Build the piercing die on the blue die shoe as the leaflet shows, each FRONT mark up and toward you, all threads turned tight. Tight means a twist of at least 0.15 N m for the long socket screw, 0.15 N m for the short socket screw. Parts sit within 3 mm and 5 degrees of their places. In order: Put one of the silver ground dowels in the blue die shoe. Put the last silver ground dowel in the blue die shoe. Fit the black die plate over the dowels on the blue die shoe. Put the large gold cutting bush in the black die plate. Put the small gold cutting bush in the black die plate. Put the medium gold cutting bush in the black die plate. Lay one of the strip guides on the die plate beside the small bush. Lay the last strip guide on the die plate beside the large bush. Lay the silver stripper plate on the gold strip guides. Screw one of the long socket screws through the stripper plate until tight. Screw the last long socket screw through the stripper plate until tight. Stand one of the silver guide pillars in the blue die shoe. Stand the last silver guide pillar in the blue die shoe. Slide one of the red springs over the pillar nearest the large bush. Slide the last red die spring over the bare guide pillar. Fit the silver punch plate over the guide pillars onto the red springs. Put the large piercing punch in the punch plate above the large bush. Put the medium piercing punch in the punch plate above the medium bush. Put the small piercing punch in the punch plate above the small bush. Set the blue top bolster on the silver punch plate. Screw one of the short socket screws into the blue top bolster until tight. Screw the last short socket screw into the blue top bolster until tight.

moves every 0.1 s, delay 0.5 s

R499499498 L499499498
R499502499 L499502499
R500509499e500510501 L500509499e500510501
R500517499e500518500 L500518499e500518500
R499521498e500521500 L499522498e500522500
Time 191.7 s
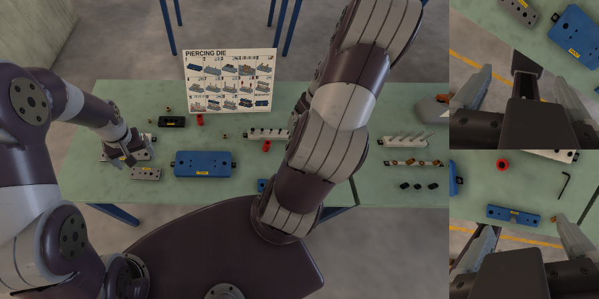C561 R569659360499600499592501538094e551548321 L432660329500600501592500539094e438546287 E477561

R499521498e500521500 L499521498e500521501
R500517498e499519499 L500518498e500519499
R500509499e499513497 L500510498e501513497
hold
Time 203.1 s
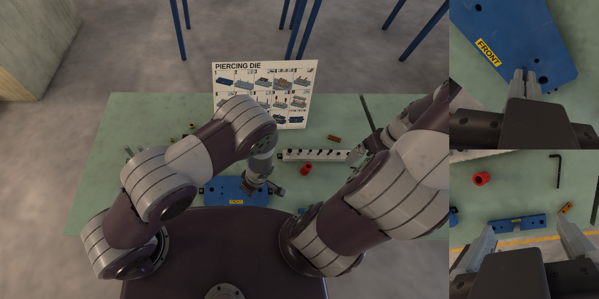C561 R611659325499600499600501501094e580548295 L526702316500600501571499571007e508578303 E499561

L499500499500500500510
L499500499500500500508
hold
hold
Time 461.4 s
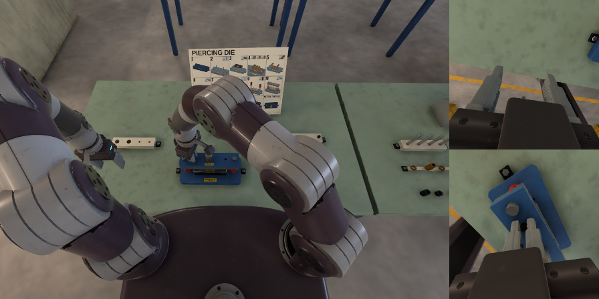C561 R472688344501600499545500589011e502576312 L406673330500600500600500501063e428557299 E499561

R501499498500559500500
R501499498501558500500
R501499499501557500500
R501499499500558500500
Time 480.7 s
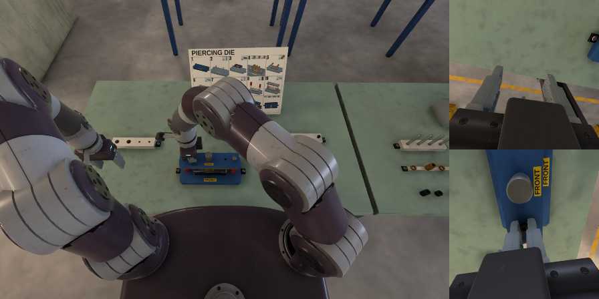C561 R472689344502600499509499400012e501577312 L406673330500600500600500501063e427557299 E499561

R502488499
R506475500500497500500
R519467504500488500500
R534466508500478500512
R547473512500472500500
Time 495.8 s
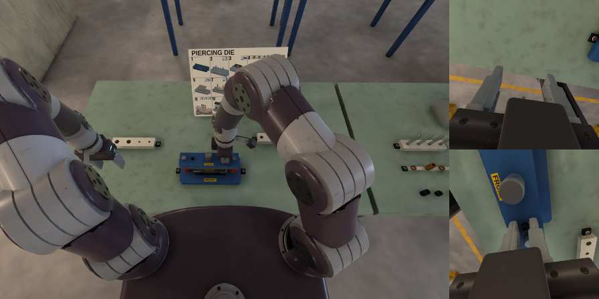C561 R503687343500600499483502598017e518568316 L405673330500600500600500501063e427557299 E499561

R501499499500447500482
R501499500500467501500
hold
R501499500500499500500
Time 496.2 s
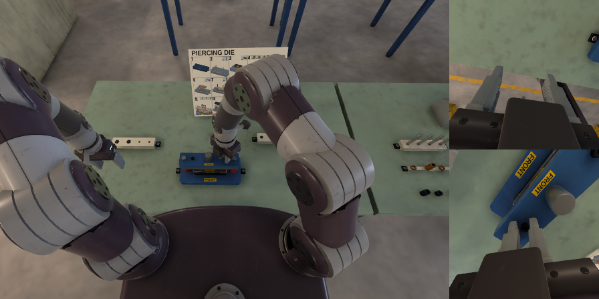C561 R503687343501600499418501557017e518568316 L405673330500600500600500501063e427557299 E499561

hold
hold
R501499500501525500500
R501499500501550500500
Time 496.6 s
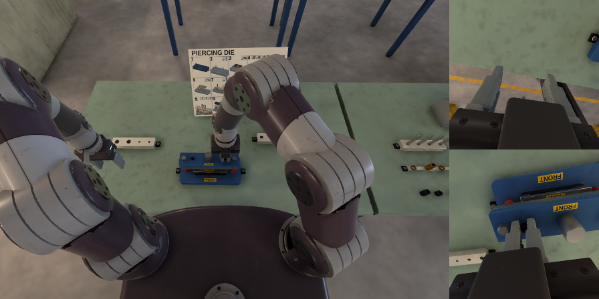C561 R503687343501600498400501498011e518568316 L405673330500600500600500501063e427557299 E499561

R501499500501558500500
R501499500501559499500
R502499499501559499500
R502499499500558500500
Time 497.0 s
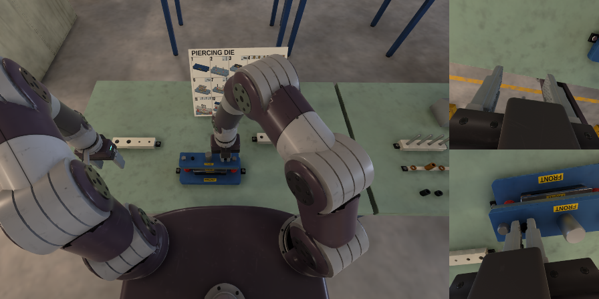C561 R503687343501600498400501503010e518568316 L405673330500600500600500501063e427557300 E499561

R502499499500558500500
R502499499500559499500
R502499499500558499500
R502499499500557500500
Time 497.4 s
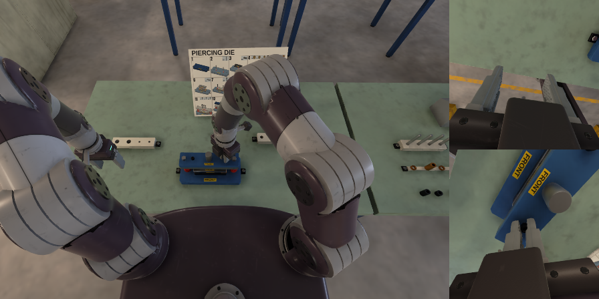C561 R503688343501600499439502579011e518568316 L405673330500600500600500501063e427557299 E499561

R502499498500558500500
R502499498500558499500
R502499498500558499500
R502499498500558499500
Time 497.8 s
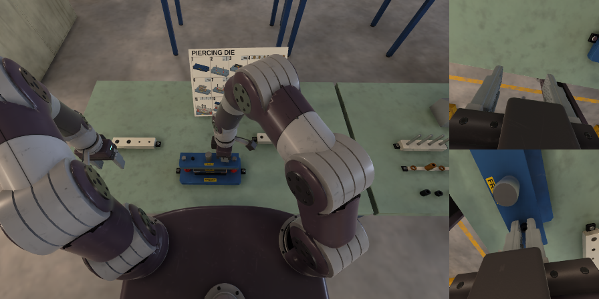C561 R503688343501600499524501597011e518568316 L406673330500600500600500501063e427557299 E499561

R501499498500557500500
R501499498501558500500
R501499498500558499500
R501499498500557500500
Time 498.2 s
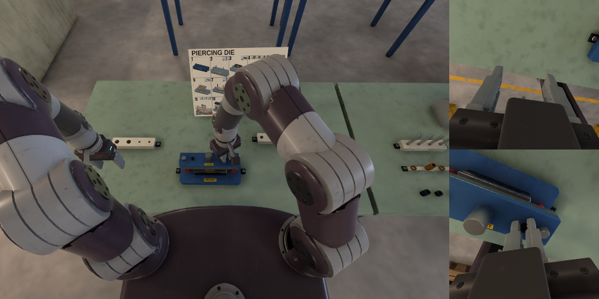C561 R503688343501600499591500541011e518568315 L406673330500600500600500501063e427557299 E499561

R501499498501558500500
R500499498500558500500
R500499498500557500500
R500499498500558500500
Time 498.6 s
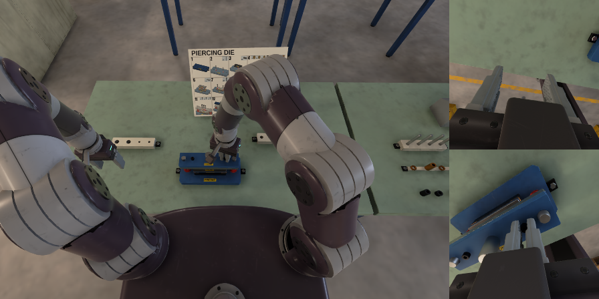C561 R503688343501600499589499454011e518568315 L405673330500600500600500501063e427557299 E499561

R500499499501558500500
R500499499501553500510
R500499499500533500507
hold
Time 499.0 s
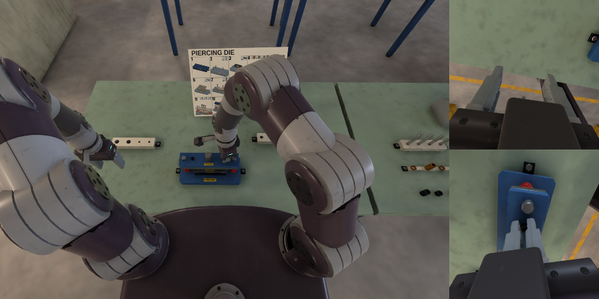C561 R503688343501600499520498402011e518568315 L405673330500600500600500501063e427557299 E499561

hold
hold
hold
R501499499500475500500
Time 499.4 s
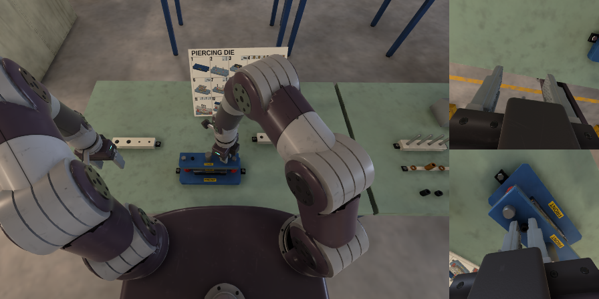C561 R503688343501600499443499418019e518568316 L405673330500600500600500501063e427557299 E499561

R501499499500450500500
R501500499500443501500
R501500499500443501500
R501499499500443500500
R501499499500442500500
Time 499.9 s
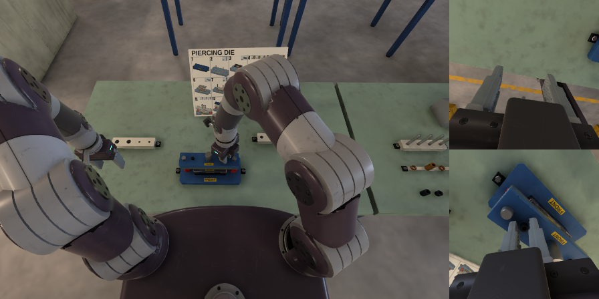C561 R503688343501600498439499421018e518568316 L405673330500600500600500501063e427557299 E499561

R501499499499442501500
R501499499499443501500
R501499499500442500500
R501499499500442500500
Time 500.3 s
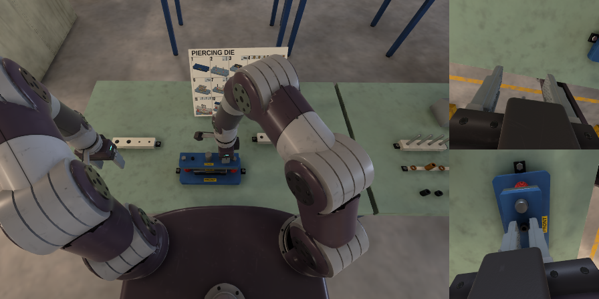C561 R503688343501600499517499402018e518568316 L405673330500600500600500501063e427557299 E499561

R501499499500442500500
R501499499500441501500
R501500499499442501500
R501500500500443500500
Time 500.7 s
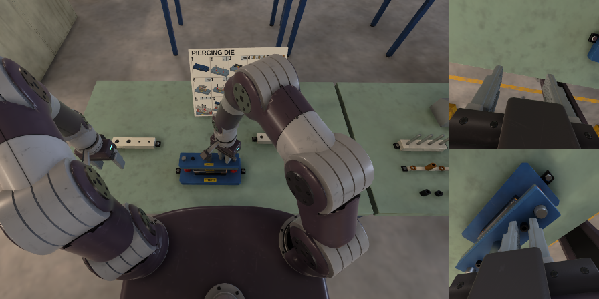C561 R503688343500600498588499452018e518568316 L405673330500600500600500501063e427557299 E499561

R501499499500443500500
R501499499500442500500
R501499499500441500500
R501499499500442500500
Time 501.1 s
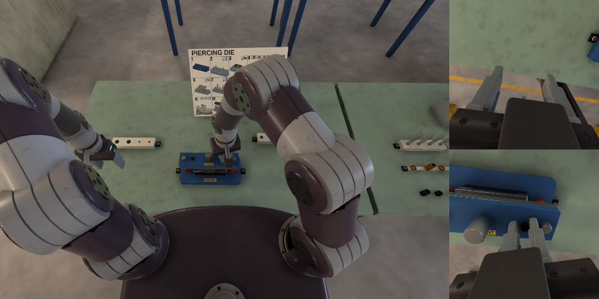C561 R503688343500600499592500539018e518568316 L405673330500600500600500501063e427557299 E499561

R502499499500442501500
R502499499500443501500
R501499499500442500500
R500500499500442500500
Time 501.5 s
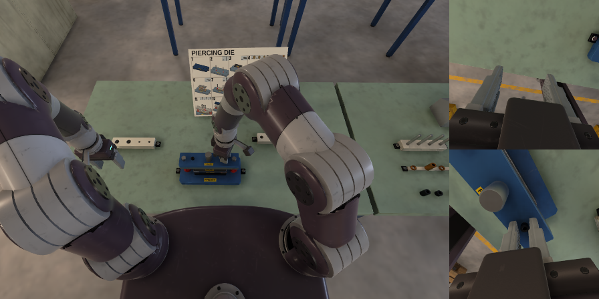C561 R503688343501600499527501596018e518568316 L405673330500600500600500501063e427557299 E499561

R501500499500442500500
R501499499500447500482
R501499499500467501500
R501499499500489501500
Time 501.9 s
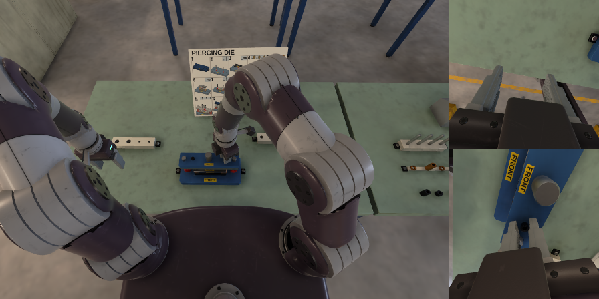C561 R503688343500600499442501581018e518568316 L405673330500600500600500501063e427557299 E499561

hold
hold
hold
hold
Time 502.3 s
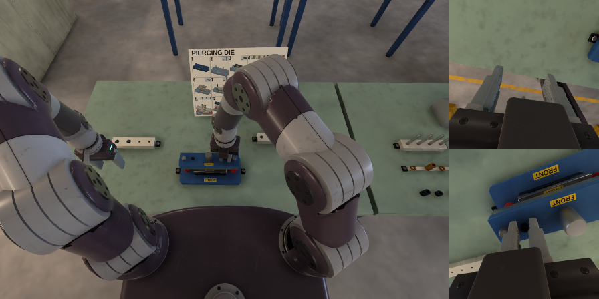C561 R503688343501600499400501507018e518568316 L405673330500600500600500501063e427557299 E499561

hold
R501499499500525500500
R501499499500550500500
R501499499500558499500
R501499499500558499500
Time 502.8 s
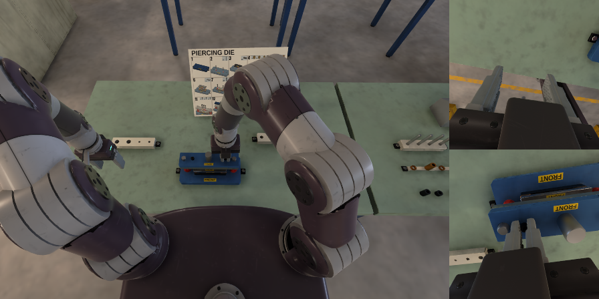C561 R503688343501600499400500497011e518568316 L405673330500600500600500501063e427557299 E499561

R501499499500557500500
R501499499500557500500
R501499499500558499500
R501499499501558499500
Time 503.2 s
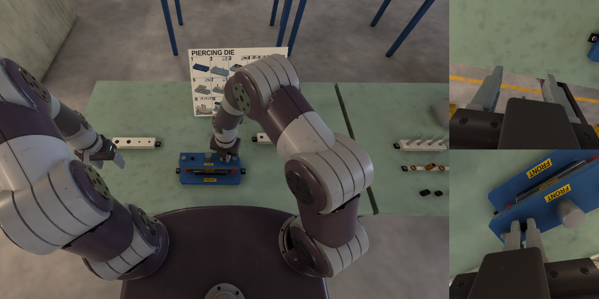C561 R503688343500600499411501545011e518568316 L405673330500600500600500501063e427557299 E499561

R501499499501558500500
R501499499500557500500
R501499499500558500500
R501499499500558500500
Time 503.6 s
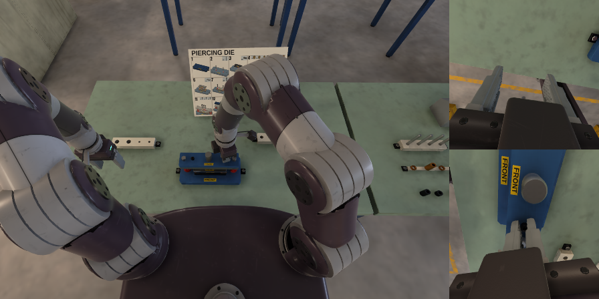C561 R503688343500600498479502598011e518568316 L405673330500600500600500501063e427557299 E499561

R501499499500558500500
R501499499501558500500
R501499499501558500500
R501499499500558500500
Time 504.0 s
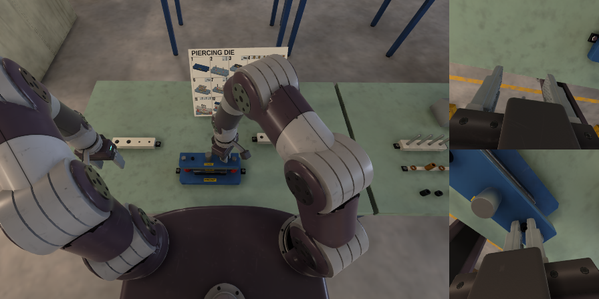C561 R503688343501600499564500577010e518568316 L405673330500600500600500501063e427557299 E499561

R501499499500558500500
R501499499500558500500
R501499499501558499500
R501499499501557499500
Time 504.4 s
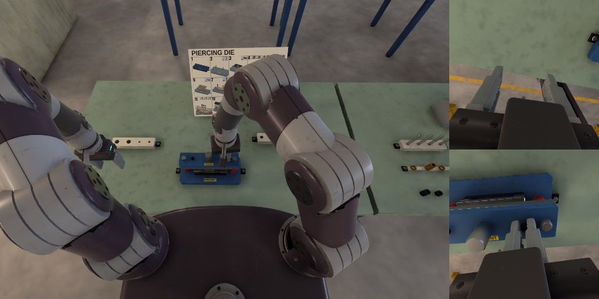C561 R503688343501600499600499498010e518568316 L405673330500600500600500501063e427557299 E499561

R501499499500558500500
R501499499500557500500
R501499499501557500500
R501499499501554500510
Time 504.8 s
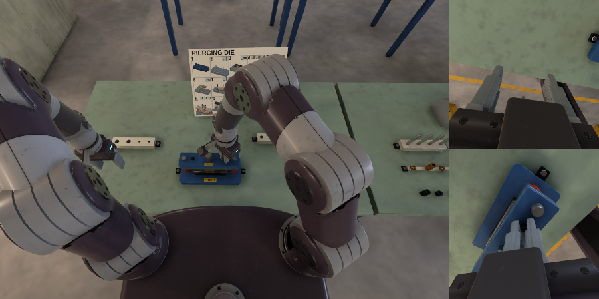C561 R503688343501600498560498420010e518568316 L405673330500600500600500501063e427557299 E499561

R501499499501533500507
R501500499500511500500
hold
R501499499
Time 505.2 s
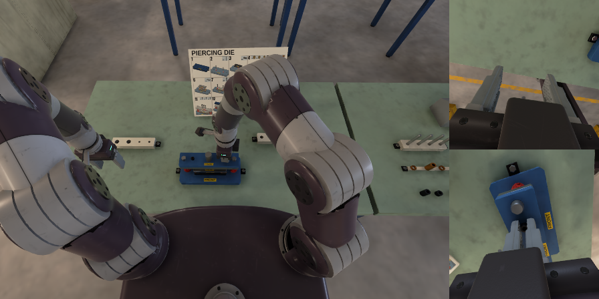C561 R503688343501600498475498403010e518569316 L405673330500600500600500501063e427557299 E499561

hold
hold
hold
hold
